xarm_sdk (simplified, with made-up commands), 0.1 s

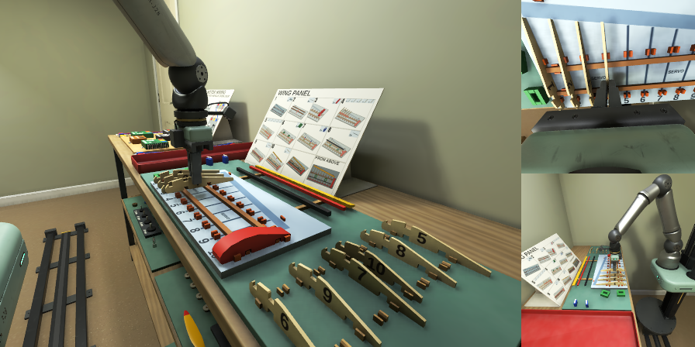R 458 121 62, 0 0 -100, -1 -100 0, 3. Camera 265 -420 250, 54 78 -30, 82 -57 1
arm.set_servo_cartesian([457.6, 121.2, 61.9, -180.0, 0.0, -0.4])
arm.set_gripper_position(23)

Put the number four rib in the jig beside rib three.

arm.set_servo_cartesian([457.8, 121.1, 60.9, -180.0, 0.0, -0.4])
arm.set_gripper_position(0)
